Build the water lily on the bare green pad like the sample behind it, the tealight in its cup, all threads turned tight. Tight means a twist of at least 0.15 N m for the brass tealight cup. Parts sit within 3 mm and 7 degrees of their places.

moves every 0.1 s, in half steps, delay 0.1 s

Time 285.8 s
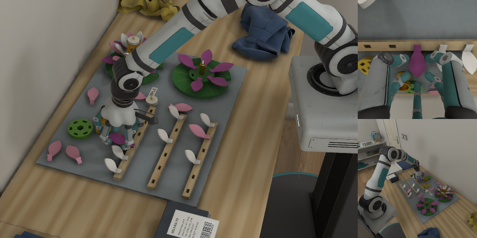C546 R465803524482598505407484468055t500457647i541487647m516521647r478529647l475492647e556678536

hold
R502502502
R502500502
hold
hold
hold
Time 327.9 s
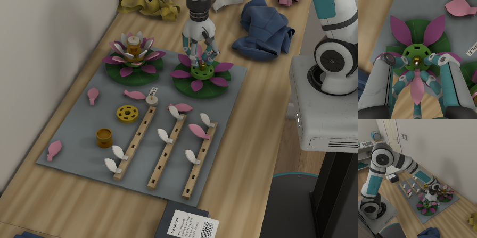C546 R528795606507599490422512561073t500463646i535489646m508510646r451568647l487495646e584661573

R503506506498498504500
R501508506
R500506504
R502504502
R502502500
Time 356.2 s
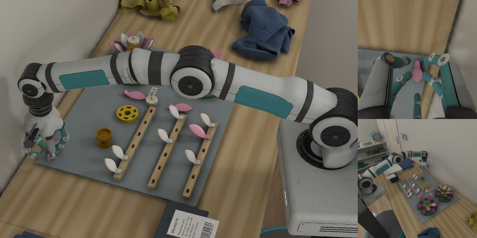C546 R420801509500600501457499590078t500463646i535489646m511517646r451568647l481494646e519716495

R502522500498500498500
R502528500
R502524502
R502516500
R502510500
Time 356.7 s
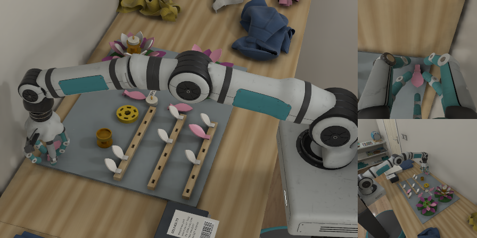C546 R420807509501600500457501590078t500463646i535489646m511517646r451568647l481494646e518720495

R502506500
hold
R502500502
hold
hold
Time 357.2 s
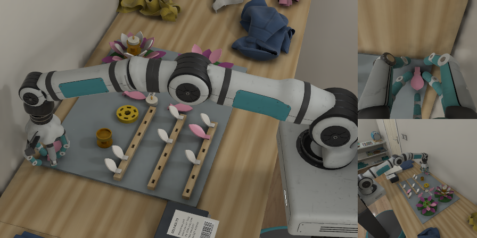C546 R420809509501600500457501590078t500463646i535489646m511517646r451568647l481494646e517721495

R504498500
hold
hold
Rm497495500l506502500
hold
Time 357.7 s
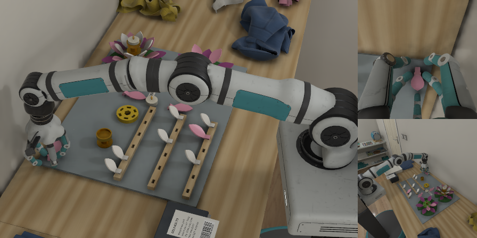C546 R420809509501600500457501590078t500463646i535489646m511517646r451568647l481494646e517721495

Rl505501500
hold
Rm499498500l502500500
Rm498497500l503501500
Rm497496500l504502500
Rm496496499
Rm496496497l504502498
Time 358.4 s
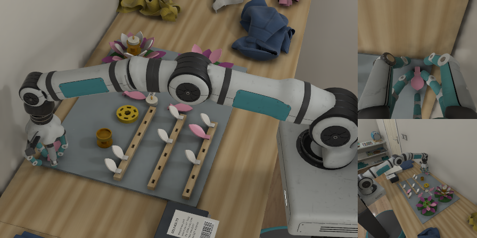C546 R420809509501600500457501590074t500463646i535489646m509511648r451568647l486495648e517721495

Rl504503497
Rm497499497l503502497
Rm498500497l501502497
R502496502
R504484504500502502500
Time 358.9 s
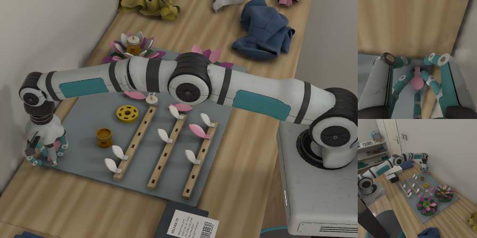C546 R420809509501600500457501590074t500463646i535489646m508512646r451568647l487496647e517721495

R513470509500506502500m500499501l501500501
R530446525500512502500m500497501l501499502
R550430542500520502500m498495500l503500501
R568418558500528504500m498496500
R581418571500536504500m497497500l504501499
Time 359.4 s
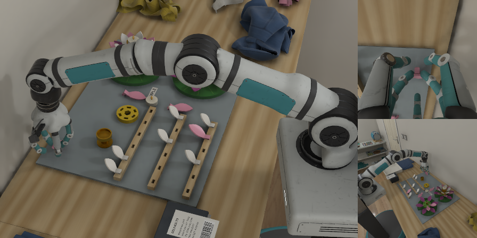C546 R427797515498600500468499595073t500463646i535489646m509510647r451568647l486495648e526699498

R589428578500540504500m497499499l504502497
R596448582498540504500m496500497l504503496
R598468583498542504500m498504498l501503497
R596486586498542504500m499506499l500504497
R596496586498542504500m499504498
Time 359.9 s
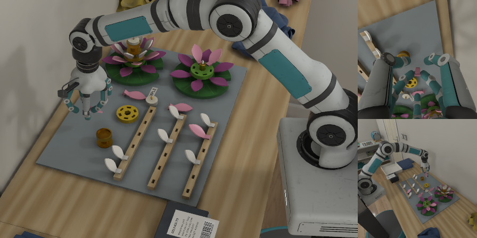C546 R450782535494600501503499600074t500463646i535489646m508512647r451568647l487495646e542678504

R598500583498542504500
R598498583498542504500m500492500l500497503
R596498584499542506500m502489500l504495502
R596498584499542506500m503487499l506494501
R596498584496542504500m500489498l505496500
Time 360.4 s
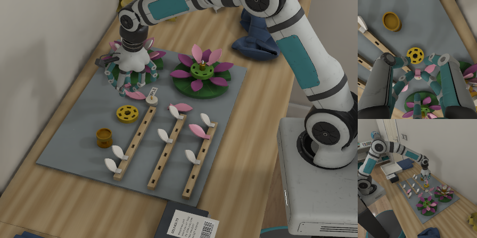C546 R478782561488599502545503589074t500463646i535489646m510509647r451568647l487494648e561667512

R596498584496540504500m497495498l503501499
R596498584497540506500m492502498l500506498
R598498581495542507500m491510499l495511498
R598498581495542507500m494515500l492512499
R594502582497540506500m494515500l494511498
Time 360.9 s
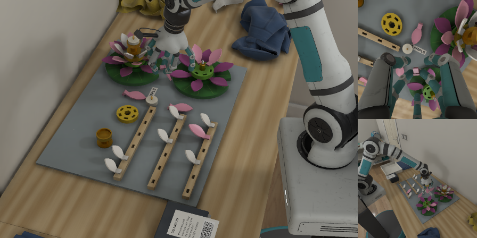C546 R505782584483599503576511564073t500463646i535489646m507512647r451568647l484497648e573664519

R591508578494538505500
R576512563494532505500m507488499l510489498
R554512545498524504500m507487499l509489500
R530508523500514502500m504489499l509489500
R511502507m499498500l503498500
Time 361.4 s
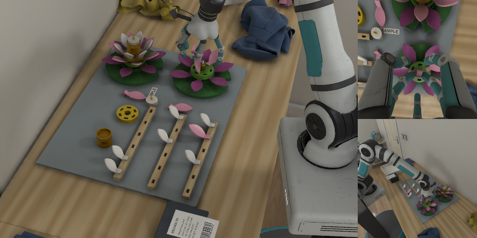C546 R523785600479598504590517540075t500463646i535489646m510513647r451568647l486495646e579665525

Rl499501500
R500498498m499501500l498503500
hold
hold
Rl499501500
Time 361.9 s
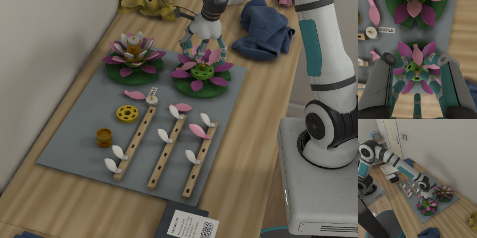C546 R525785602479598505591517538073t500463646i535489646m508511647r451568647l487495646e579665526

R500500496
hold
R500498498
hold
hold
R502492504502486496500
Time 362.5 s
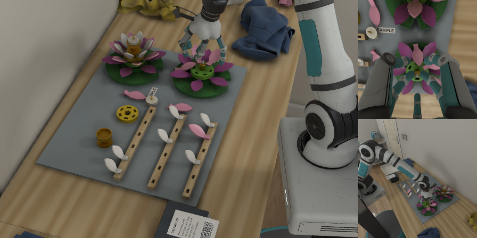C546 R524785601479598505591517538074t500463646i535489646m508511646r451568647l487496646e579665526

R505484512503468492500
R506482526507442485500
R509486535508420479500
R507496537504412478500
R507506535502416480500
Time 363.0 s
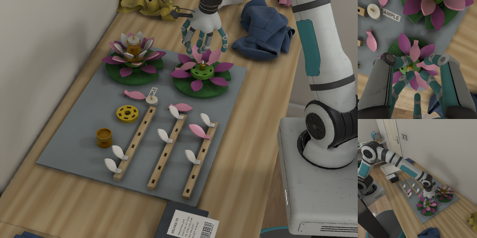C546 R526782608491600502562504578074t500463646i535489646m508511646r451568647l487496646e575670531

R507512528501438486500
R505512516499464492500
R504506504500484496500
hold
hold
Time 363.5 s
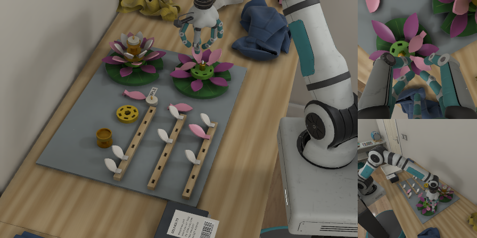C546 R528785613500600499526501597074t500463646i535489646m508511646r451568647l487496646e573674535

hold
R491498493502514498500
R480498484502530496500
R467500473503552494500
R457500464505570491500
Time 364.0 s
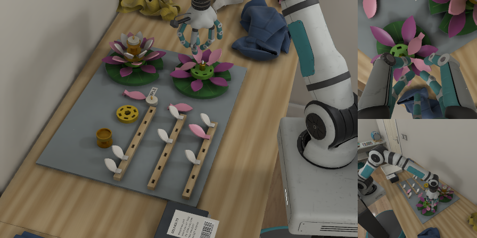C546 R525785611502600500537499593074t500463646i535489646m508511646r451568647l487496646e571674535

R455514464505572489500
R461530469505564491500
R476536480506542495500
R491528489504520498500
R499518494
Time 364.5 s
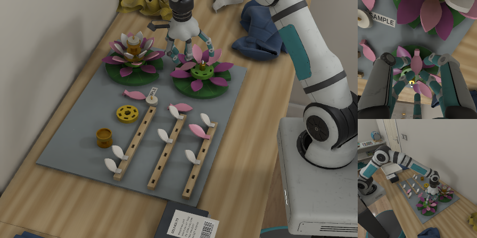C546 R515792604510599502582490557074t500463646i535489646m508511646r451568647l487496646e563678534

hold
hold
hold
Rt500508500i490503500m505507500r505493501l492497500
Rr512484504
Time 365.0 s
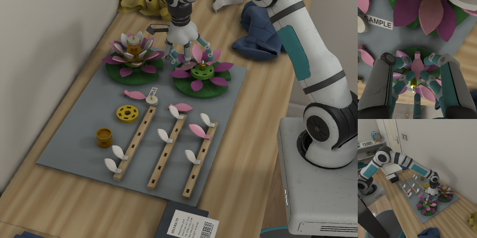C546 R515794603511599502582490556073t500464646i535489646m508511646r451567647l486496646e563679534

Rm505507500r512484503l492497500
Rm506508500r512484502l491497500
Rr512484500l491497500
Rr512484499
Rr511483498
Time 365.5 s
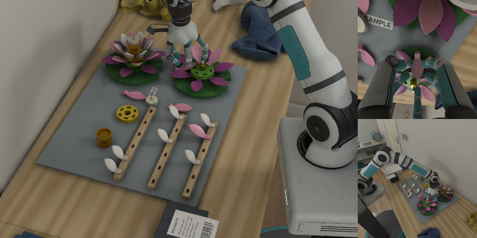C546 R515793603511599502582490556060t500471646i525492646m516522646r468547650l473491646e563679534

Rr509482497
Rr510484495
Rr511485494
Rr511486493
Rr511487492
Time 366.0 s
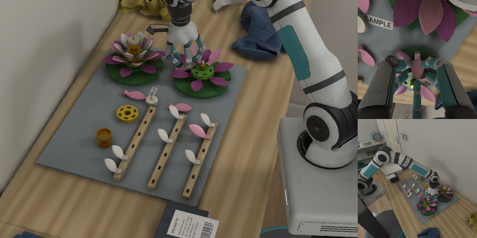C546 R515794603511599502582490556041t500471646i525492646m517523646r483523644l471490646e563679534

Rr505494501
Rr505493500
Rr509488490
Rr509487490
Rr509488489
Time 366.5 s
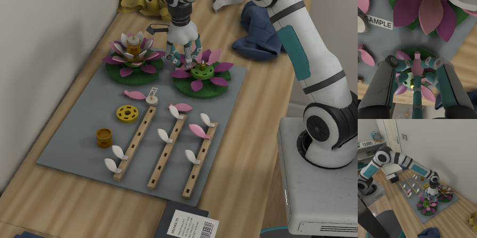C546 R515794603511599502582490556028t500471646i525492646m517523646r495507637l471490646e563679534

Rr508489488
Rr507490487
Rr507490486
Rr506491486
Rr506492485
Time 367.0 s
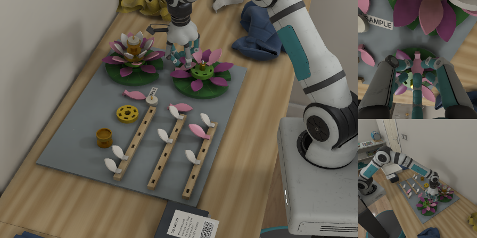C546 R515794603511599502582490556030t500471646i525492646m517523646r507490617l471490646e563679534

Rr505493485
Rr504494485
Rr502497488
Rr501499492
Rr500500494
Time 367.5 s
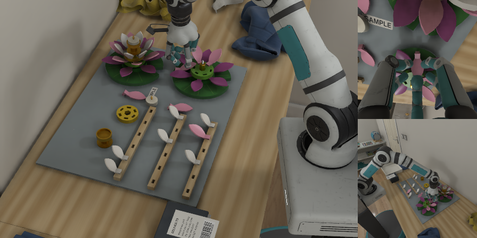C546 R515794603511599502582490556036t500471646i525492646m517523646r512483597l471490646e563679534

hold
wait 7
Rt500511502
Rt500519495
Rt500522492
Rt500525487
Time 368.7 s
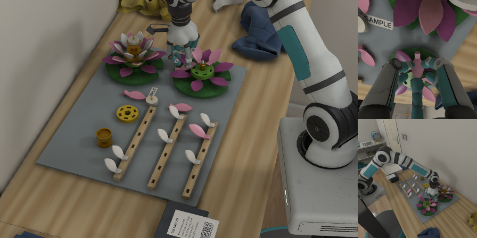C546 R515794603511599502582490556030t500481647i525492646m517523646r512483593l471490646e563679534

Rt500521488
Rt500519487
Rt500514489
Rt500509493
hold
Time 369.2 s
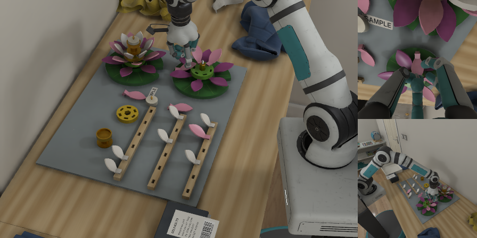C546 R515794603511599502582490556024t500511631i525492646m517523646r512484593l471490646e563679534

hold
Rt500505495
Rt500506494r500499500
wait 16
R504508500
R504518500
R504522500
R502522500
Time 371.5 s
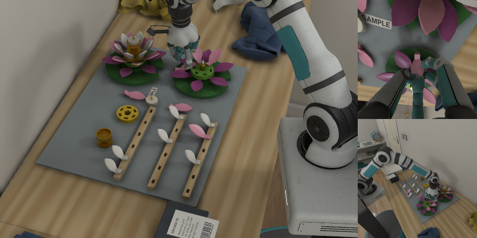C546 R515796604511599502582490556025t500513629i525492646m517523646r512484594l471490646e562680535

R502518498
R502512498
R502506498
hold
hold
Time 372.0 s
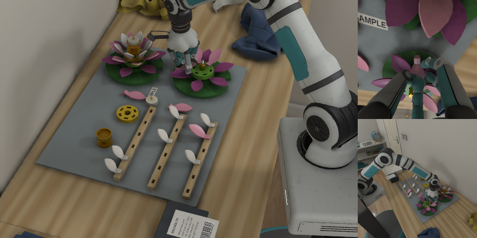C546 R515800604511599502582490556026t500514627i525492646m517523646r513484594l471490646e561682536

Rm497497500l506502500
Rm495494500
Rm495494500
R502500498t500502497m495493500
R502500498t500502497m496493500l504502500
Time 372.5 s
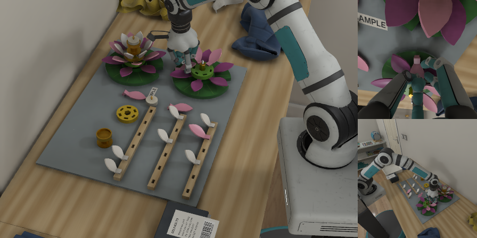C546 R515800604511599502582490556024t500515627i525492646m514520647r513484594l475492647e561682536

Rm495492499l505503499
Rm496492498l507504499
Rm496492496l508505497
Rt500502499m498493496l509505496
Rm500497497l509506494
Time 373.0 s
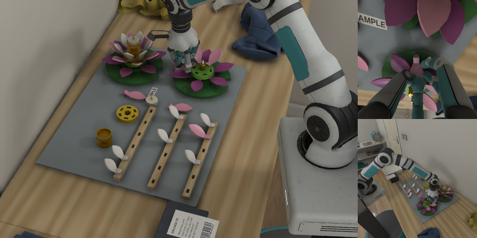C546 R515800604511599502582490556022t500515626i525492646m513518648r513484593l477492648e561681536

Rm502499497l508505494
R500502498500498502500m502500497l506505495
Rm500498497l504503496
R502500498t500502497m497497498l500501499
Rm494495499l497499502
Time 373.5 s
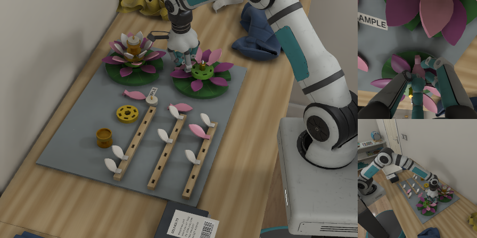C546 R515801604510599502582490557025t500515626i525492646m516520645r513484593l480495644e561681536

Rt500502497m492495500l496497504
Rm492496501l493498501
Rt500502498m493495500l492498499
Rm495496500l492500498
Rt500502499m499496500l496501498
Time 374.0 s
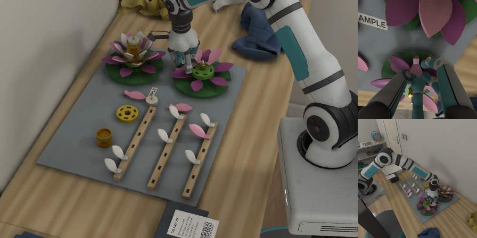C546 R515800604510599503582490557021t500515626i525492646m509518647r513484593l471491646e561681536

Rm504497499l504502498
Rm509499499l507501499
Rm513501499l506501499
Rt500502497m513501499
Rt500502497m511502500
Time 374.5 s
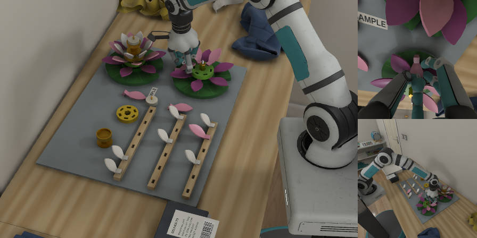C546 R515800604510599502582490557024t500515627i525492646m517517645r513484593l474493644e561681536

Rt500502497m507503501l501500500
Rm500504503
Rt500502498m491501502
Rm485501500
Rt500502499m484501500
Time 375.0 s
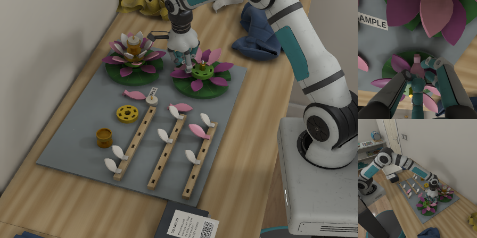C546 R515800604510599503582490557024t500515626i525492646m513520647r513484592l475493644e561681536

Rm486500499
Rm490496499l503502499
Rm497492497l504504498
Rt500502497m504488496l506505498
R504498498m510491497l507507497
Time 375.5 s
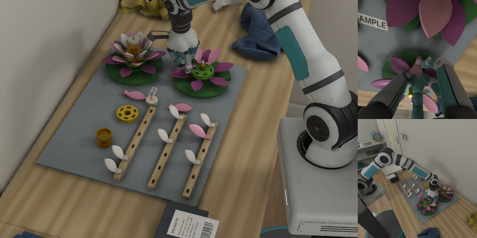C546 R515800604510599502582490557022t500515627i525492646m508520648r513484593l474492644e561681536

R502492498t500502497m513495498l508508497
R500486498m513497498l507508497
R502478498t500502498m495503499l499497500
R502474500t500502499m487505500l494491502
R502472500m485502500l491486502
